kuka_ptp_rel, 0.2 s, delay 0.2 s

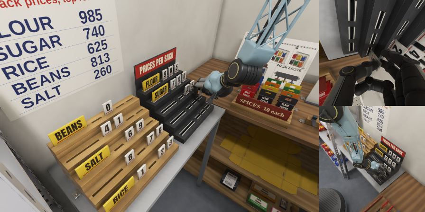R joints 63 54 14 122 8 -41 -57, 509 -544 918, 45 -56 -70, 84 -1 54, 0, tips 0 5 166, 30 33 179, 0 28 179, -30 -25 119. Torso joints 658. Camera 456 196 1364, 29 -74 -61, -93 -37 1

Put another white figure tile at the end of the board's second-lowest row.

PTP_REL {A1 0.05, A2 0.02, A3 0.01, A4 -0.03, A5 -0.06, A6 0.04, A7 0.02}
